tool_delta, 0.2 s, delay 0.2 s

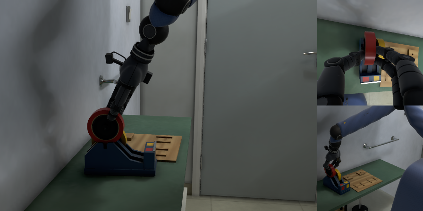R -123 266 1099, -42 88 22, 9 -20 98, 20, tips 0 -22 176, 15 21 178, -15 20 178. Base. Camera 1236, 0 22 98, 100 -1 0

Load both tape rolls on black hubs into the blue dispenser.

R499504503505499502485t500514495i500489496m500489496 B500500500
